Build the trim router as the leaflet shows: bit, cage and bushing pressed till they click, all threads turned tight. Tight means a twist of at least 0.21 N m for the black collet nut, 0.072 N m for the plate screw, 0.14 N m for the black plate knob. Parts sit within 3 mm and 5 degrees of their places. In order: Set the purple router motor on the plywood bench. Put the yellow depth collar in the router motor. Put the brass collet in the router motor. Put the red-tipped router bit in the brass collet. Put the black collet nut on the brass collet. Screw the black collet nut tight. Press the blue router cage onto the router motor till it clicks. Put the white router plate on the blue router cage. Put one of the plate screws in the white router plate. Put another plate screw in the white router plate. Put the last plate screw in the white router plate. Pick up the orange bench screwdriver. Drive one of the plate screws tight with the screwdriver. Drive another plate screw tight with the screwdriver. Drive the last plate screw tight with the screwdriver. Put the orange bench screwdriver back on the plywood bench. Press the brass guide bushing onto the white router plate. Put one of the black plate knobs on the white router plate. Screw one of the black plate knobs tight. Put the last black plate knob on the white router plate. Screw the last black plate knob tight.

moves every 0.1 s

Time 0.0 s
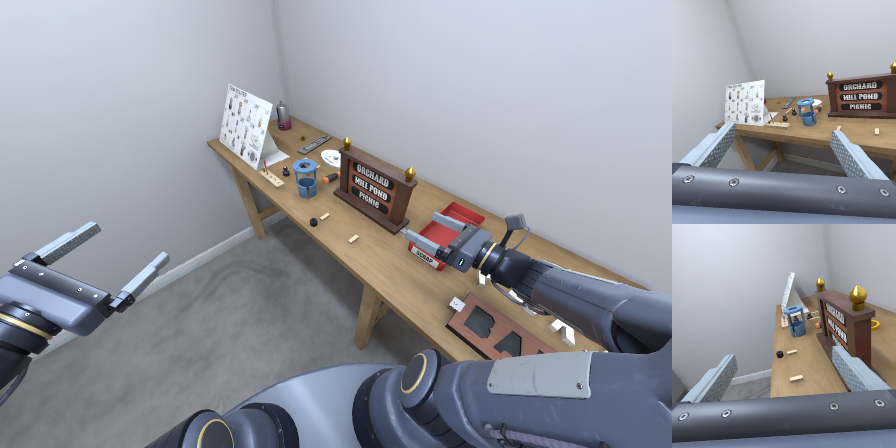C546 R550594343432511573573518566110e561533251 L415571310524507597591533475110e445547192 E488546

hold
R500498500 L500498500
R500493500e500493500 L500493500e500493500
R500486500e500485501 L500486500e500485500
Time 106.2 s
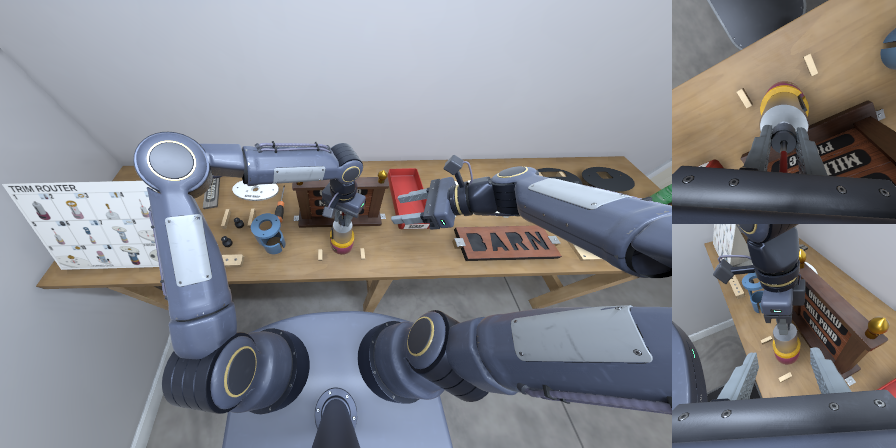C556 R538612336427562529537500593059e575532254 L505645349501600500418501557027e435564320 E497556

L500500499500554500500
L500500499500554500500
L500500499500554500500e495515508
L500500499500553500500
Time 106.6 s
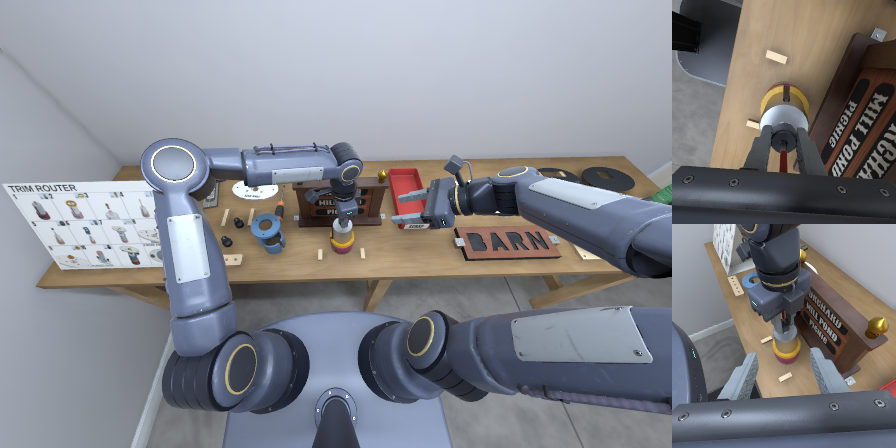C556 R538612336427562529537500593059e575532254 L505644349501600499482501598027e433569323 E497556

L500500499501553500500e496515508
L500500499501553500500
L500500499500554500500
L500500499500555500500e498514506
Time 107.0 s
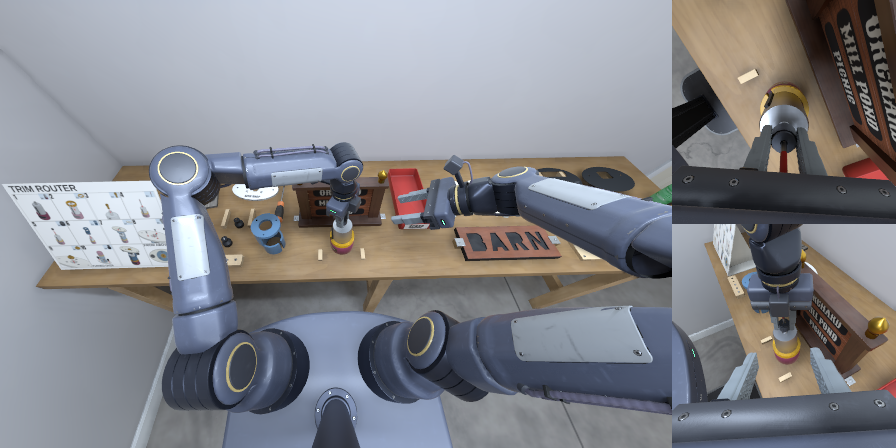C556 R538612336427562529536500593059e575532254 L505645349500600499556501583027e431575326 E497556

L500500498500554500500
L499500498500554500500e498514506
L499500498501554500500
L499500498500554500500e499513505
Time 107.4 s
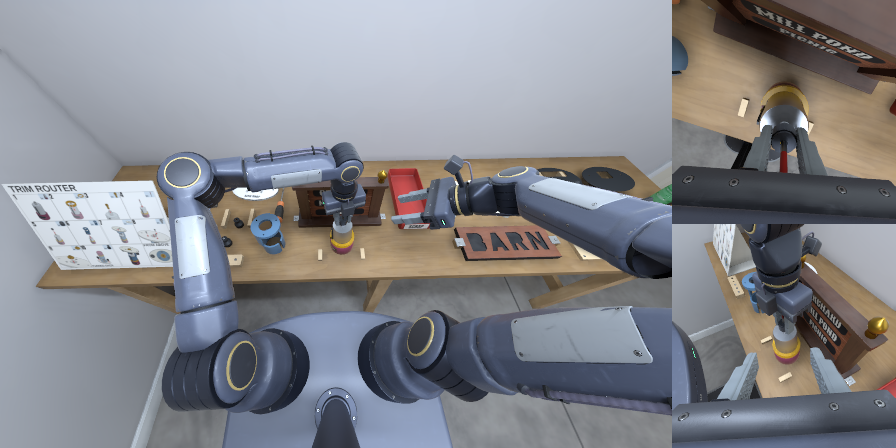C556 R538612336427562529536500593059e575532254 L505645349500600499598501520027e430580328 E497556

L499500499500554500500
L499500499500550500500e499511504
L499500498501532500500
hold
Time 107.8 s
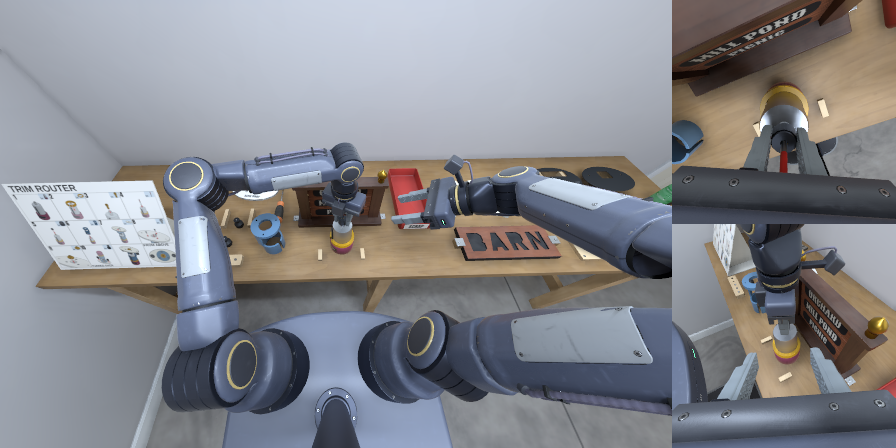C556 R538612336427562529536500593059e575532254 L505645349499600500590501456027e430584330 E497556

hold
hold
L499500499500500500510
hold
hold
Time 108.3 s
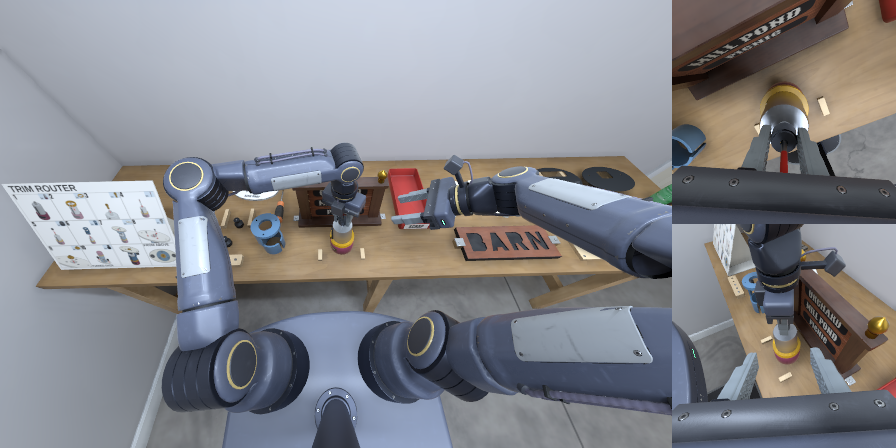C556 R538612336427562529537500593059e575532254 L505645349499600500589500454036e430584330 E497556

hold
L500499499500488500500
L500499499500468500500e501494498
L500498499500453500500
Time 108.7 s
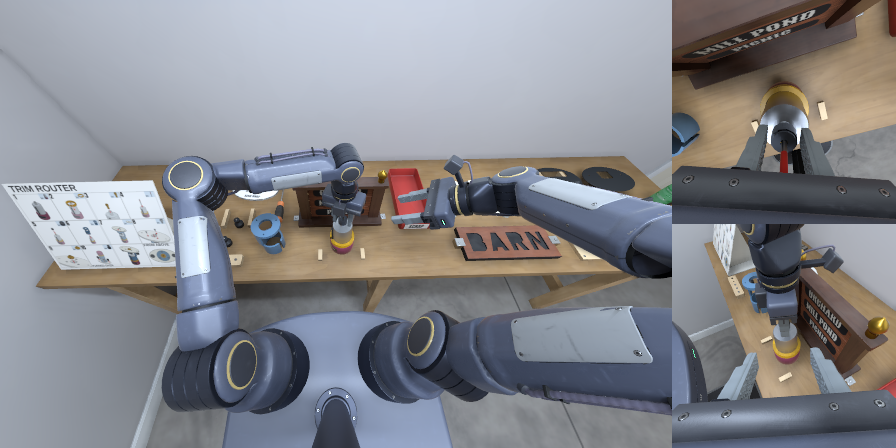C556 R538612336427562529537500593059e575532254 L505645349499600499596501473037e430583329 E497556

L499499499500447500500e501491497
L499499499501447500500
L499500499500446500500
L500499499500446500500e502489495
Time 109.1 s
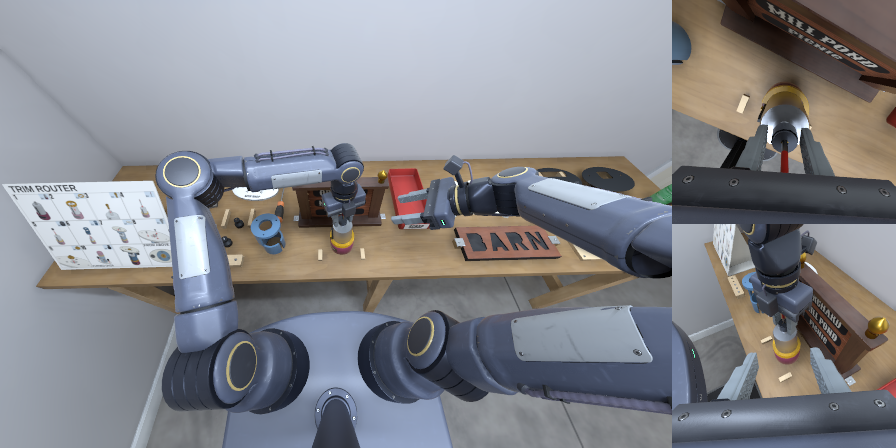C556 R538612336427562529536500593059e575532254 L505645349499600499588501548037e431578327 E497556

L500499499500446500500
L500499499500447500500e502490495
L499499499500447499500
L499499499500447499500
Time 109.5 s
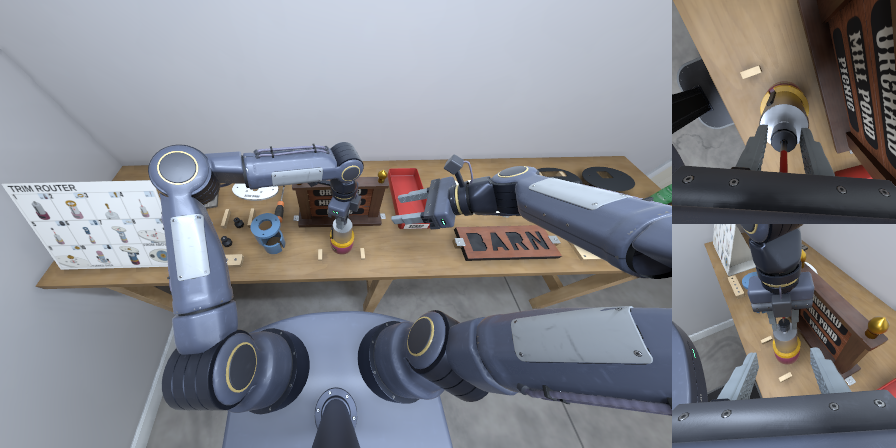C556 R538611336427562529537500593059e575532254 L505644349500600499529501596037e431573325 E497556

L499499499500447500500e504487494
L500499499500446500500
L500500499500448500500e505489494
L500499499500447500500
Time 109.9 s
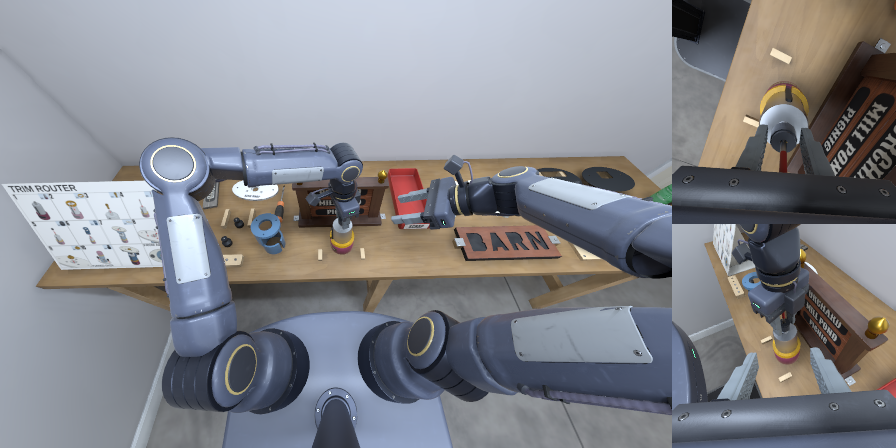C556 R538612336427562529537500593059e575532254 L505645349501600500454501589037e433567322 E497556

L499499499500446500500
L499499499500447500500e506488493
L499499499500446499500
L500499499500447499500
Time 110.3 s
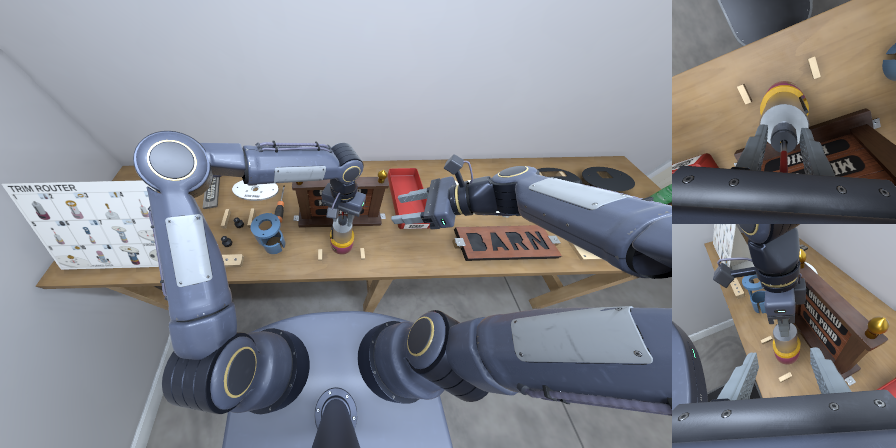C556 R538611336427562529536500593059e575532254 L505644349501600500405501531037e436562319 E497556

L499499498500446500500e508488493
L500500498500446500500
L499500499500447500500
L499499499500447500500
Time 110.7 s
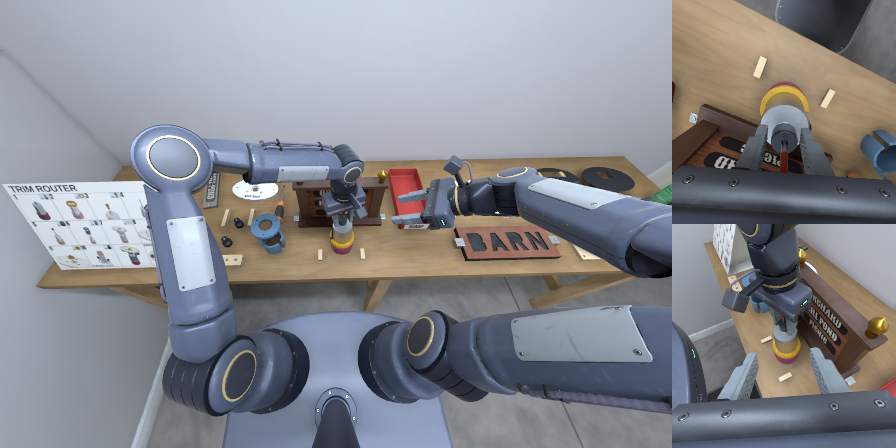C556 R538612336427562529536500593059e575532254 L505645349500600501411500455037e440557315 E497556

L499498499500447499500e509491492
L500499499501446499500
L499500499500447500500
L499499499500447500500e511492492
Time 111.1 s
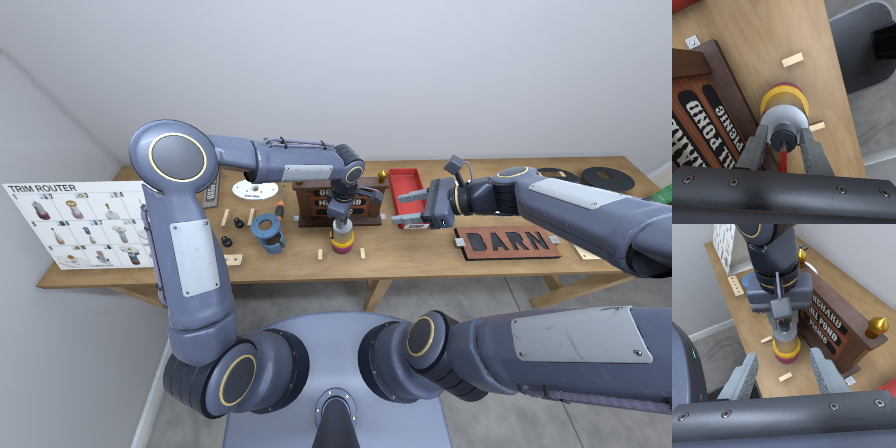C556 R538612336427562529537500593059e575532254 L505645349500600501468501405037e445552312 E497556

L499499499500447500500
L499499499500459500500
L500499499500479500500
hold
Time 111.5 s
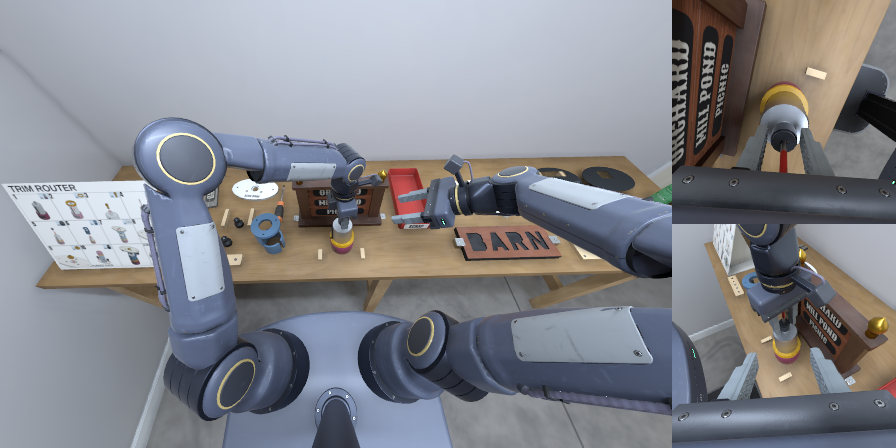C556 R538611336427562529536500593059e575532254 L505644349499600500524501403037e448549309 E497556

hold
L499499499501500500463
hold
hold
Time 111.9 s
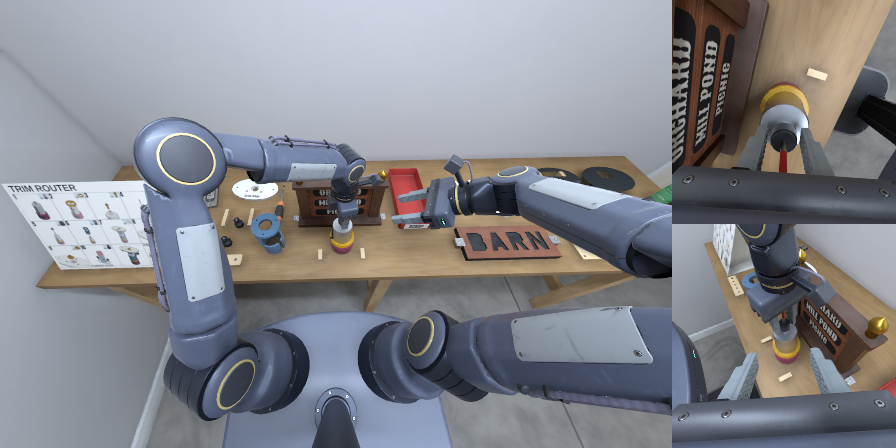C556 R538611336427562529536500593059e575532254 L505644349499600501524501403034e449549309 E497556

hold
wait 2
L499501499
L499502499
L499503499500512500500
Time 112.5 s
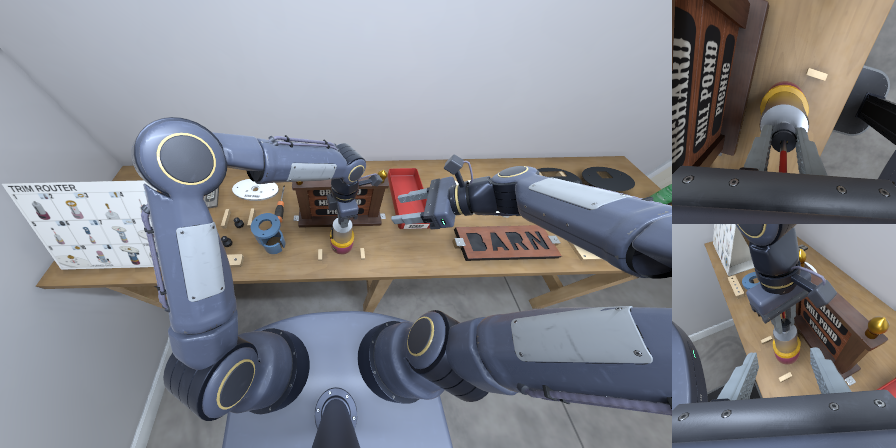C556 R538611336427562529537500593059e575532254 L505644349499600501523501403026e449549309 E497556

L499503499500532500500e491507509
L499503499500546500500
L499503499500552500500
L499503499500553500500
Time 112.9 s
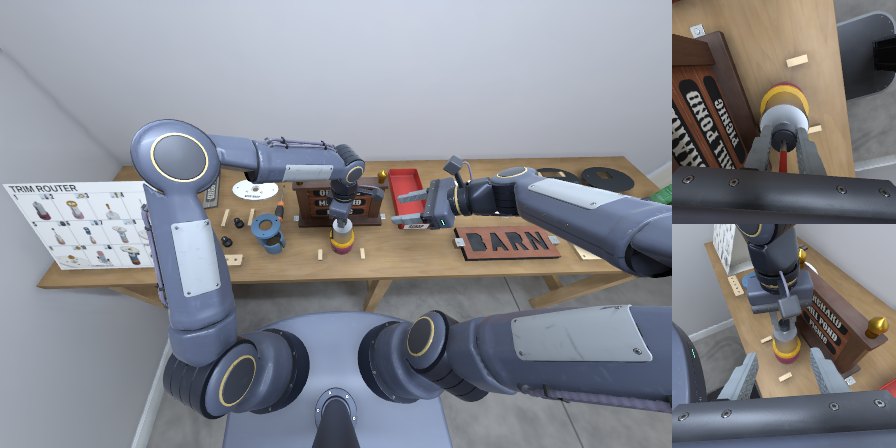C556 R538612337427562529536500593059e575532255 L505645349500600501459501409026e445552312 E497556

L499503499500554500500e488513511
L499503499500553500500
L499503499500553500500
L499503499500554500500e490515511
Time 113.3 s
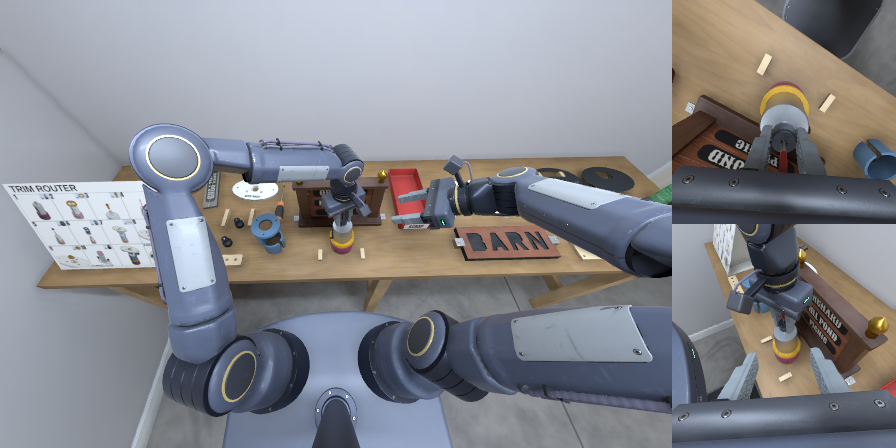C556 R538612337427562529537500593059e575532255 L505645349501600501407501462026e440556315 E497556

L499503499500553500500
L499503499500553500500
L500503499500553500500e492515510
L500503499500554500500
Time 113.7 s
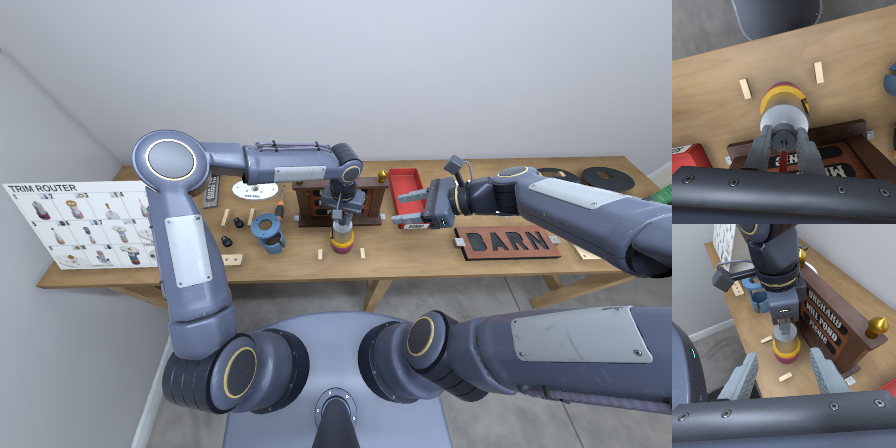C556 R538612337427562529537500593059e575532254 L505644349501600500407501536026e436561319 E497556

L500503499500553500500
L500503499500554500500e493516510
L500503499500554500500
L500503499500553500500
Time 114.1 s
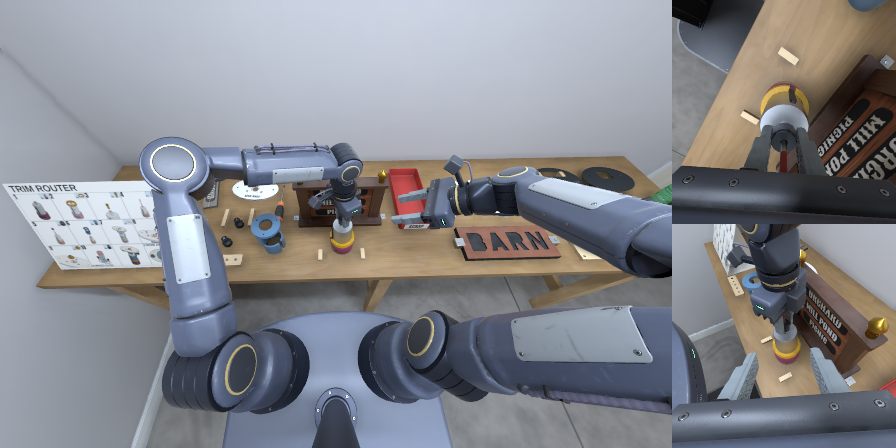C556 R538612336427562529536500593059e575532254 L505645349501600499457501590026e434567322 E497556

L499503499500552500500e495516509
L499503499500542500500
L500503499500521500500
hold
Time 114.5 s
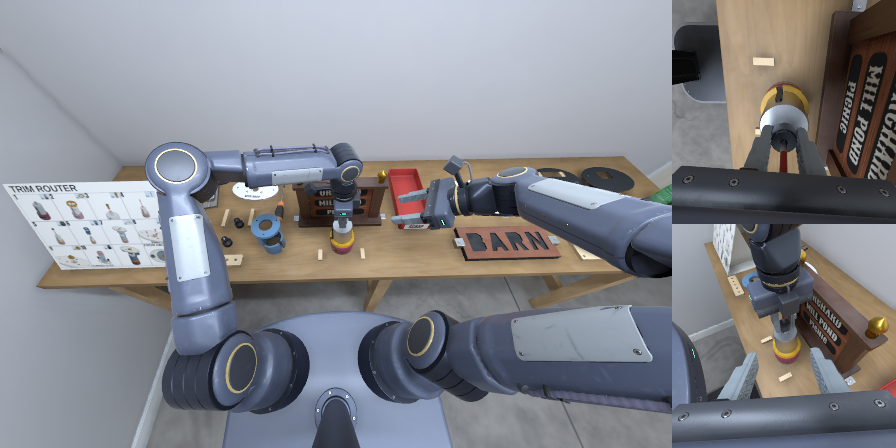C556 R538612336427562529537500593059e576532254 L505645349501600499502501600026e432571325 E497556

L500503499500502500500
hold
L500503499500506500500
L500503499500515500500
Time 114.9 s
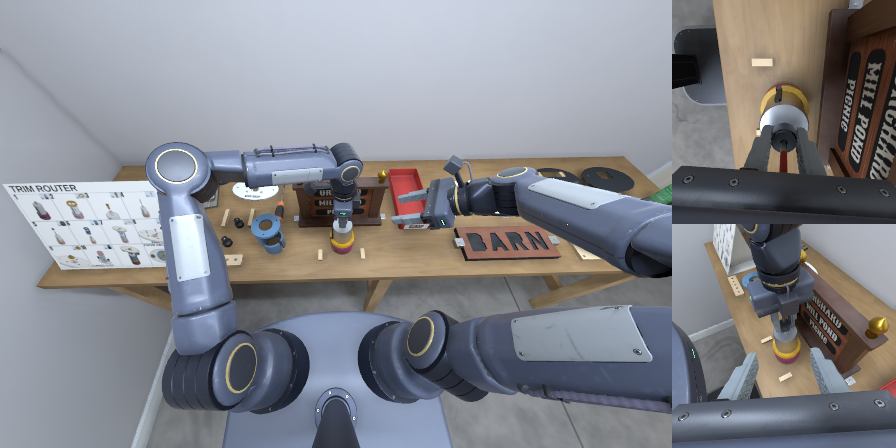C556 R538612336427562529537500593059e576532255 L505645349501600499508501600026e432571325 E497556

L499503499500516500500
hold
L500503499500504500500
hold
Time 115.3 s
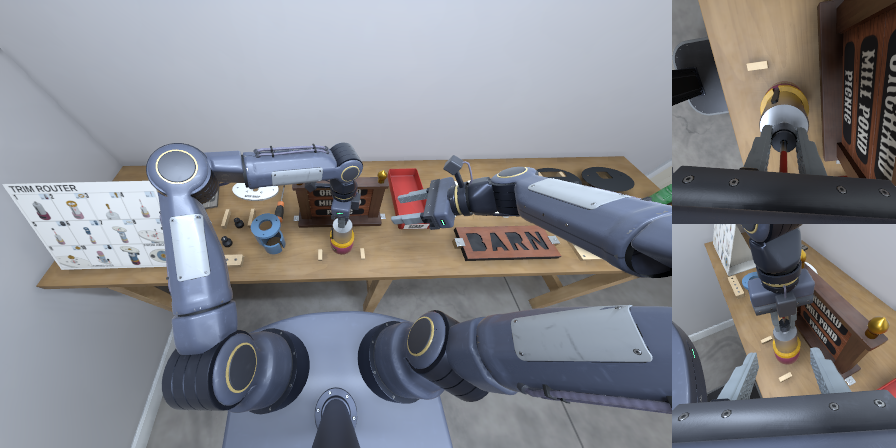C556 R538612337427562529536500593059e575532255 L505645349500600499519501598026e432572325 E497556

hold
L500503499500507500500
L500503499500512500500
L500503499500510500500e499507503
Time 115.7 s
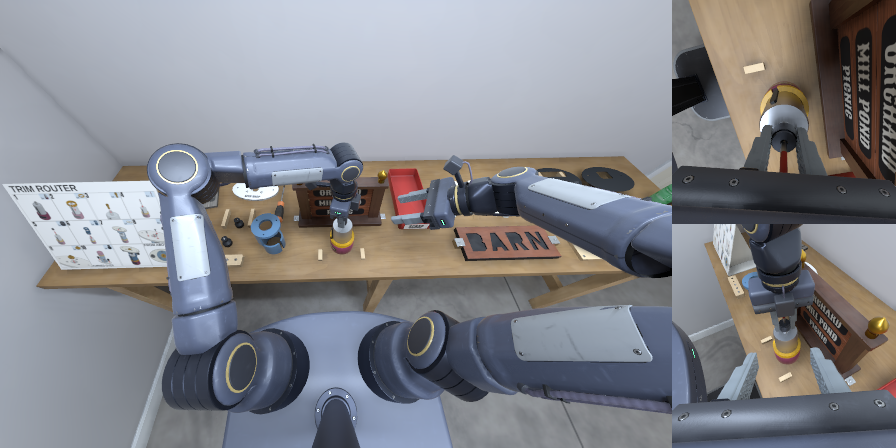C556 R538612336427562529537500593059e576532254 L505645350500600499528501596026e432573325 E497556

L499503498500505500500
hold
hold
L499503498500520500500
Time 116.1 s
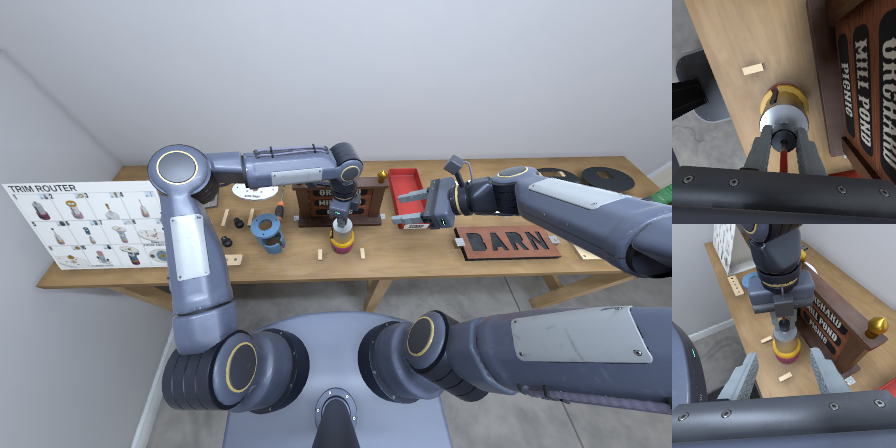C556 R538612336427562529536500593059e575532254 L505645349500600499532501595026e431573325 E497556

L499503498500537500500
L499503499500529500500
hold
hold
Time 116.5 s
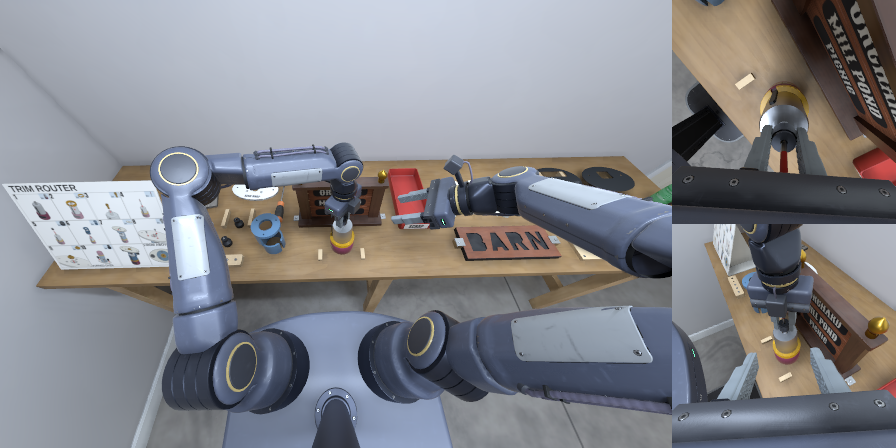C556 R538612336427562529537500593059e575532254 L505645349500600499559501581026e431575326 E497556

hold
L499501499500502500500
L499500499500502500514
hold
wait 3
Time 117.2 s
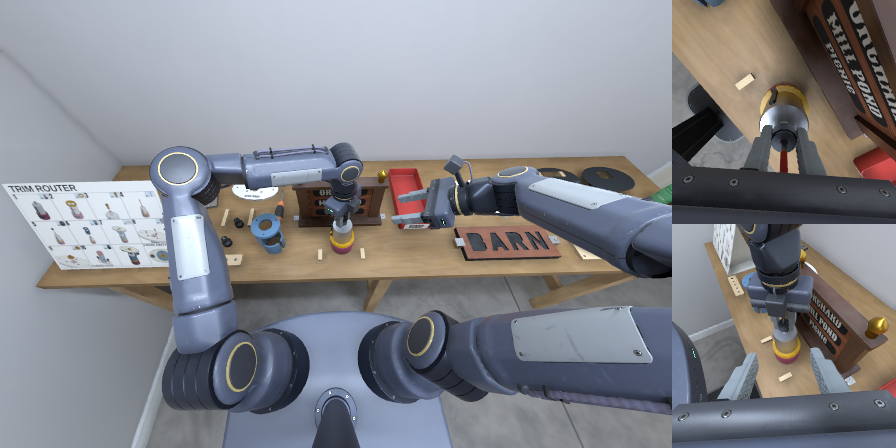C556 R538612336427562529536500593059e575532254 L505645349500600499560501580026e431575326 E497556

hold
hold
hold
L500498499
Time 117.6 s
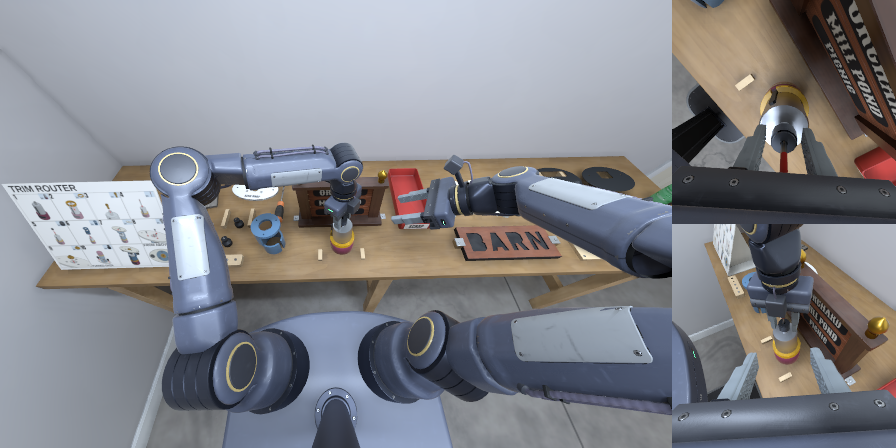C556 R538612336427562529536500593059e575532254 L505645349500600499561501580040e431575326 E497556

L500490499e500500500
L499481499
L499474499
L500470498
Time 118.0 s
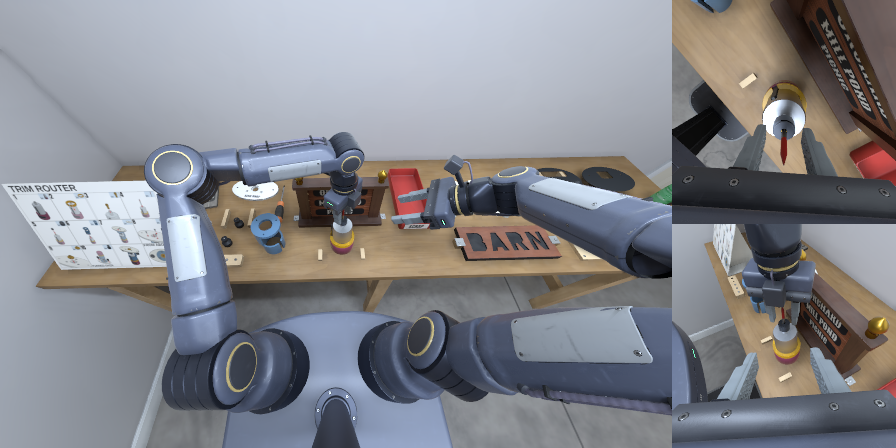C556 R538612336427562529536500593059e575532254 L505637349500600499561501579040e431573325 E497556

L500469498
L499469498
L499472499e502492496
L499478499
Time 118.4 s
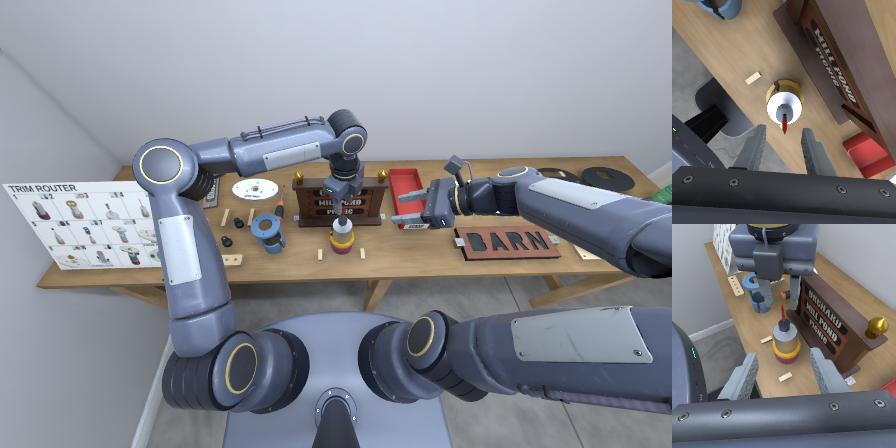C556 R538612336427562529536500593059e575532254 L505625349500600499561501579040e431568322 E497556

L500488499
hold
hold
L499500499
R499499497499500500530 L498500499500498501530
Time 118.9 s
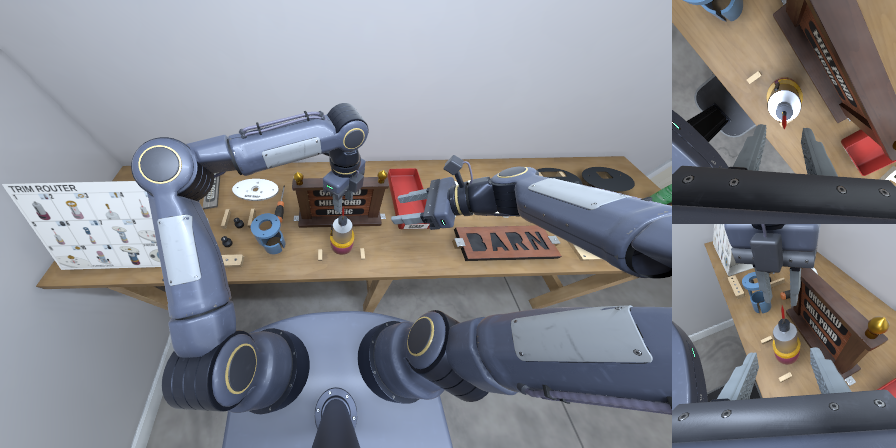C556 R538612336427562529537500593059e575532254 L505623349500600499561501580040e432567322 E497556

R497497488494500498500 L493498498500489502500
R494496478489500495532 L488497498500478503540
R489501475487502493500 L483496497500469505540
R483511481489505492500 L481496497500465506540e497490492
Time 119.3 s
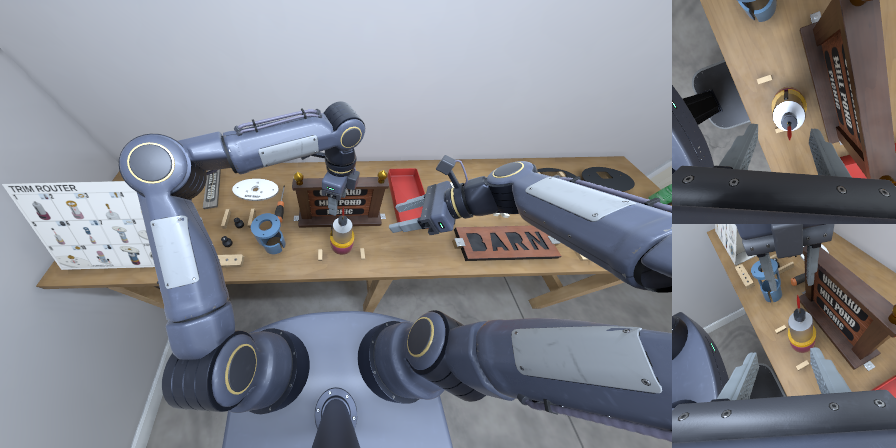C556 R535612329432570520539511591059e573532249 L500622349495600498530504595066e431563319 E497556

R478525497496509491500 L481496497500464506540e496491492
R473537511504513491500 L480497497500464506535e496490491
R471543519509514492500 L480496496500463506500e497489490
R472543521510515494500 L481496495500463506500e497490491
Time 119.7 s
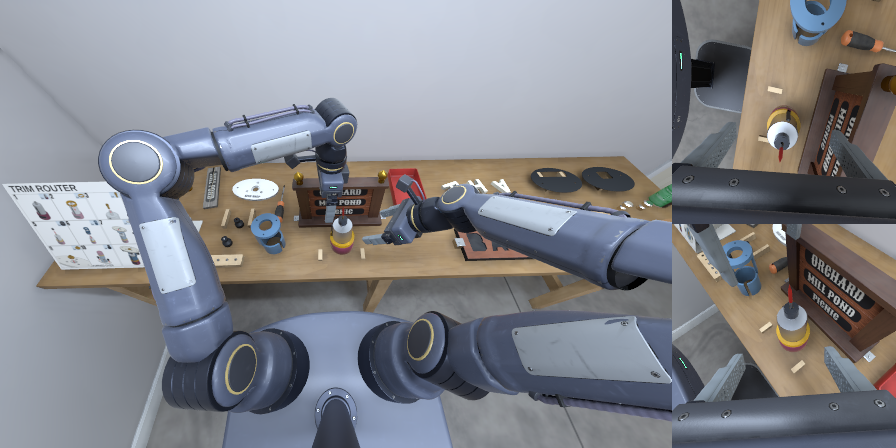C556 R524628334446576535555501583091e576532254 L492620348488599493477504597108e430559316 E497556

R475539520510514496500 L483496496499467505500e497492492
R479535517508513498500 L485496497499471504500e497494494
R481535514506514500500e529531576 L485496496498470504500
R482532513505515505500e533546582 L484496495498467504500
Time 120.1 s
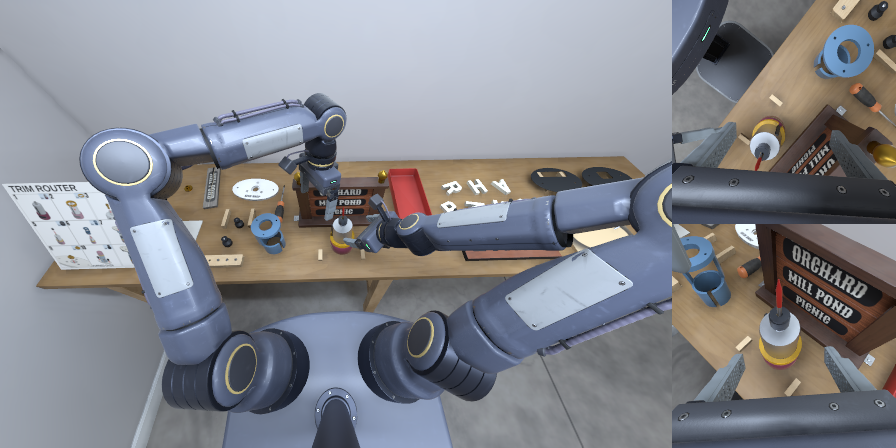C556 R515643340455573552571493570091e585539281 L485619346487598485436503577108e428556312 E497556

R482527511505515509500e527556579 L483496495497464504500
R484523509504513511500e518558569 L483496495496463504500
R488517506503510509500e509545549 L484497495495464503500
Re503526524 L485498495495464501500
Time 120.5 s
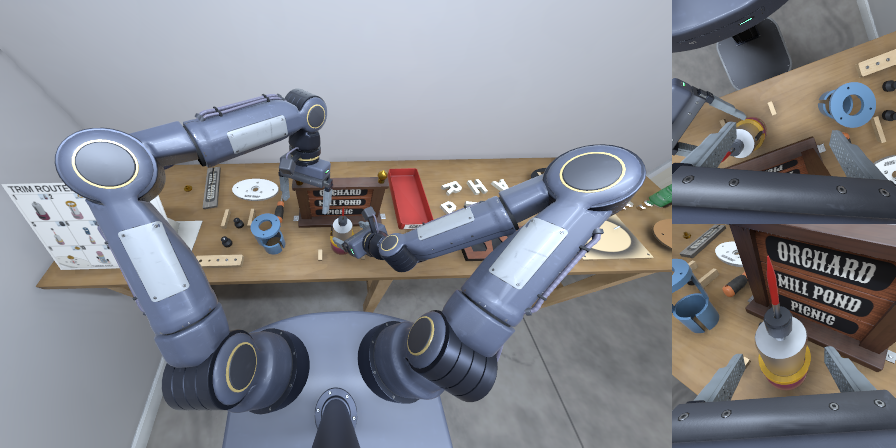C556 R509652344456564563582500557091e593561309 L479618344493596474406502534108e425554308 E497556

L485500495495464500500
R500499499 L486502495494464499500
L488504497494464498500
L489506498495464498500
